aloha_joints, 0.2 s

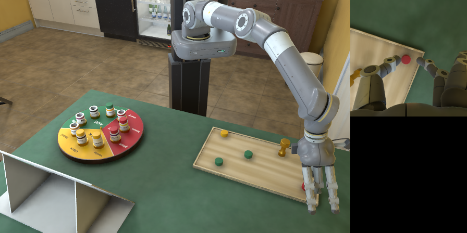R joints -18 75 -23 36 13 77 -4, 844 193 61, 11 18 -98, 95 -32 5, 41, tips 0 -33 175, 30 122 159, 0 31 178, -30 124 157. Torso joints 820. Base. Camera 1351 -338 769, -78 14 -60, 18 98 -1
[-0.312, 1.311, -0.409, 0.628, 0.233, 1.336, -0.064, 0.27, 0.000, -0.033, 0.175, 0.030, 0.122, 0.159, 0.000, 0.031, 0.178, -0.030, 0.124, 0.157, 0.820, 0.000, 0.000, 0.000]

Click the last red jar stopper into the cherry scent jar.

[-0.314, 1.305, -0.407, 0.644, 0.236, 1.325, -0.066, 0.27, 0.000, -0.033, 0.176, 0.030, 0.126, 0.156, 0.000, 0.031, 0.178, -0.030, 0.125, 0.157, 0.821, 0.000, 0.000, 0.000]
